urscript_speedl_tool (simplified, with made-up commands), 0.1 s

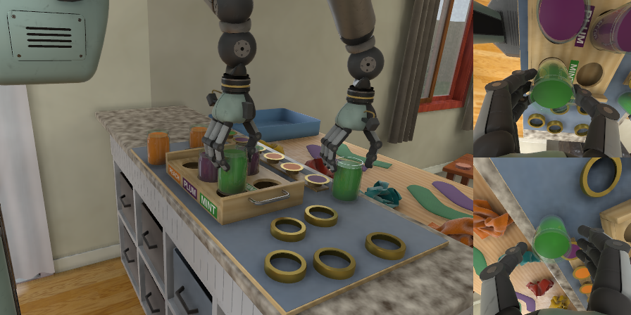R 286 292 817, -1 100 0, -99 -1 -16, 83, tips 0 -51 145, 23 49 147, 0 49 147, -23 49 147. L 3 267 744, 0 100 0, 83 0 56, 61, tips 0 40 145, 23 -32 146, 0 -39 147, -23 -31 147. Camera 399, 1 34 94, 100 -4 0

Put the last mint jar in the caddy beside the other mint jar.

right: speedl(in_tool([0.000, -0.002, 0.046, 0.00, 0.00, 0.00]), a=5)
right: rq_move(125)
right: set_thumb([0.000, 0.011, 0.000])
right: set_index([0.000, -0.033, 0.000])
right: set_middle([0.000, -0.033, 0.000])
right: set_ring([0.000, -0.033, 0.000])
left: speedl(in_tool([-0.003, -0.001, 0.085, 0.00, 0.00, 0.00]), a=5)
left: rq_move(162)
left: set_thumb([0.000, 0.000, 0.000])
left: set_index([0.000, 0.000, 0.000])
left: set_middle([0.000, 0.000, 0.000])
left: set_ring([0.000, 0.000, 0.000])
